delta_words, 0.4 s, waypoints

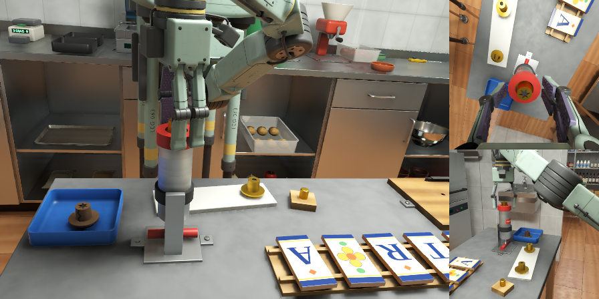R -53 181 470, 0 100 0, 49 0 -87, 67. Camera 386, 4 41 91, 100 -9 0

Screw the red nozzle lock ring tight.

R down 1 cw 23 close 21
